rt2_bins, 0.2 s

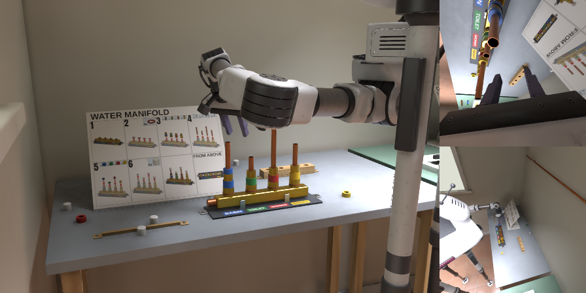R 623 60 1038, 6 -46 -89, 99 12 0, 45. Base. Camera -143 991 1292, 65 -72 -24, -75 -66 -2

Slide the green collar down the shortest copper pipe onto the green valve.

0 152 112 151 130 128 159 152 128 128 128
